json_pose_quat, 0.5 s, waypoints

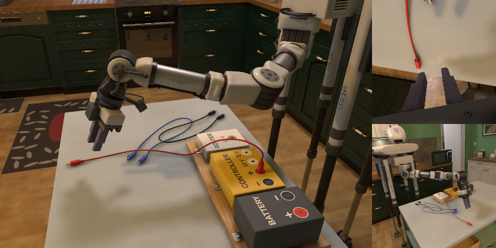R 956 85 94, 38 -14 -92, -15 97 -20, 26. Base. Camera 1036 821 544, -37 -79 -49, -91 42 0
{"arm": {"position": [0.956, 0.085, 0.094], "rotation": [0.186, -0.092, 0.974, -0.087], "gripper": 0.026}, "base": [0.000, 0.000, 0.000]}

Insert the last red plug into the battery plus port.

{"arm": {"position": [0.996, 0.030, 0.065], "rotation": [0.202, 0.031, 0.979, -0.009]}}
